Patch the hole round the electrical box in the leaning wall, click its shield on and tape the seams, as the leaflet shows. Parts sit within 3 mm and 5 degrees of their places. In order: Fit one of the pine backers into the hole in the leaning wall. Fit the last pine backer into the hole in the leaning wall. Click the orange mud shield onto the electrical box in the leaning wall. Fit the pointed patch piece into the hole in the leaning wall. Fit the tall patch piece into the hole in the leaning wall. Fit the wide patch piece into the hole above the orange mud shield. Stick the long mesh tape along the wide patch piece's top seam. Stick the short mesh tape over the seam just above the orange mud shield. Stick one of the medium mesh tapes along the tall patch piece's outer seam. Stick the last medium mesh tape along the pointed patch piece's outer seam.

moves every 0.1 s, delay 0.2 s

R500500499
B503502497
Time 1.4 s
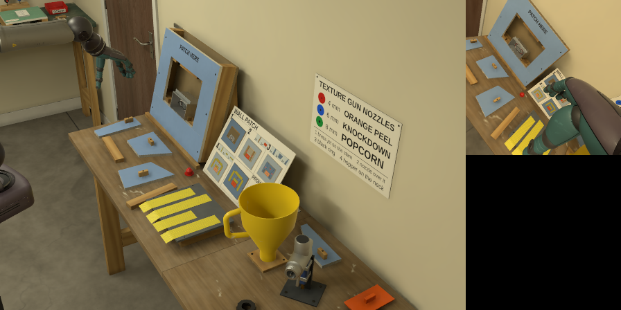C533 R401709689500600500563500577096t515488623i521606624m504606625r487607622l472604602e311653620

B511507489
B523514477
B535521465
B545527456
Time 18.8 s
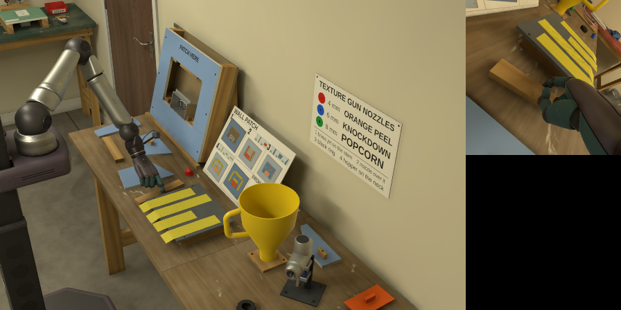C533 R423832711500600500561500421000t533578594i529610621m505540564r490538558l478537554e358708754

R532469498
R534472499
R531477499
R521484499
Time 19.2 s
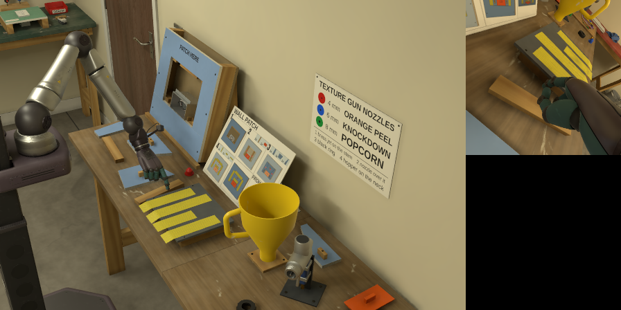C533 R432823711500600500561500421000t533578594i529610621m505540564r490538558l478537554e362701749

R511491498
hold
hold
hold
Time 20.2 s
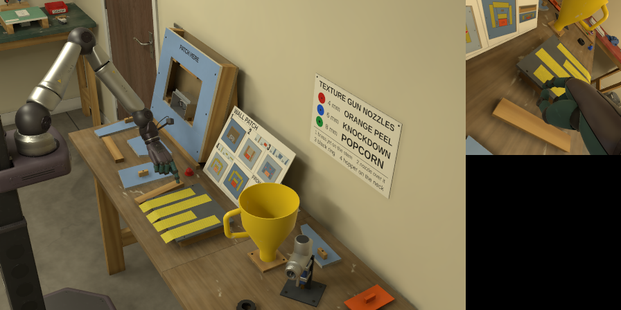C533 R437818711500600500561500421000t532565609i527609623m505538577r490534565l478535557e365698746

Rt490465498m499544511r499558521l493567522
Rt494482497m500518501l497548499
Rm500510499r500514497l500517495
Rt498495498l501505498
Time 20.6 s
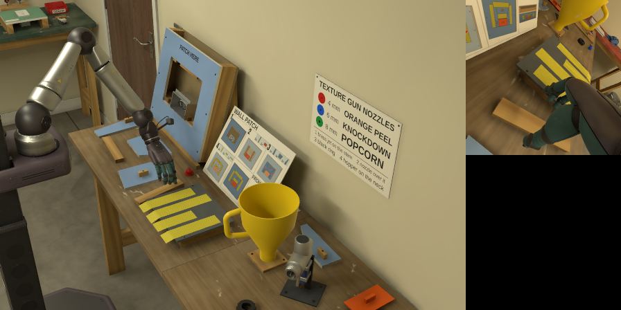C533 R437819711500600500561500421094t517493625i521602625m504602626r488599623l472597605e365698746

Rt499497499
Rm500501500l499503499
Rl499502499
hold
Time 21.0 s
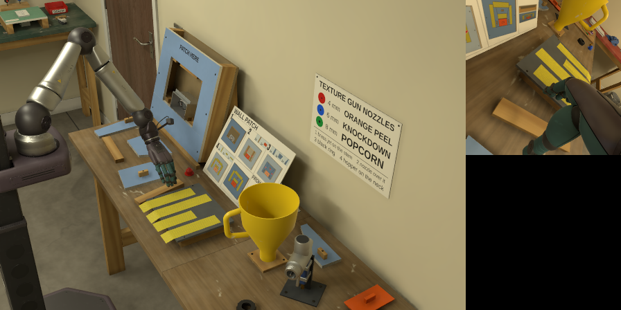C533 R437818711500600500561500421096t515488623i521602625m504606625r488607621l472604603e365698746

hold
R500501499t500511501i500494500m500491500r500491500l500493504
R500502499i500490500m500488500r500487500l501491505
R500504499t500515501i500490500m500488500r500487500l501491504
R500504499500499500500t500512500i500490499m500488500r500487500l501490504
R499505499t500513500i500489500m500488500r500487500l500489502
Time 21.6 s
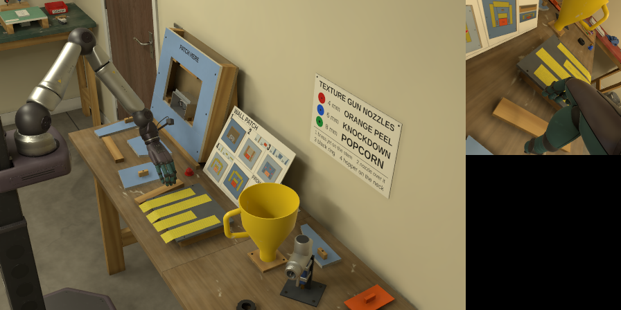C533 R437819711500600500561500421077t515501624i521592626m504594625r488594621l473593608e365699747

R499505499t500506500i500490500m500488500r500494500l499494501
R499505499501499500500t500505500i500495500m500495500r500495500
R500505499501498499500t500501500i500499500m499500500r500497500l500499500
R500505498t500507500i500497500m500499500
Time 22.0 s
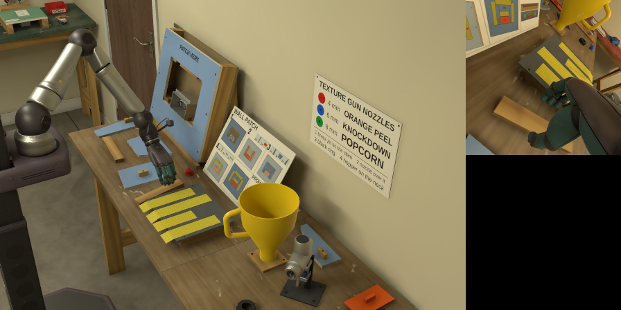C533 R437821711500600500562500422057t515510624i521582625m504582625r488585621l472585609e366700747

R500505498t500502500i500499500m500498500
R500505499500499500500t500507500i500495500m500497500
R500505499t500498500i500501500m500499500
Rt500498500i500501500
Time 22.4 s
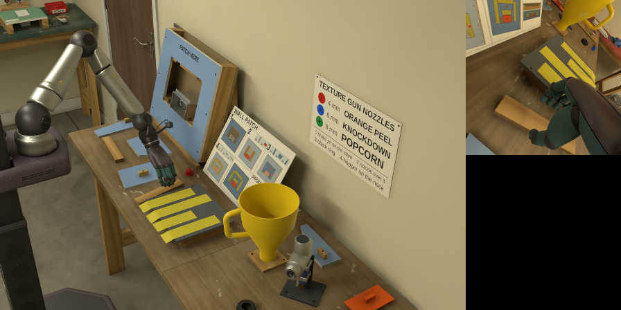C533 R437823711500600500564500423051t515515624i521580625m504581625r488582621l473584610e366701748

R499502498
R499501499
hold
hold
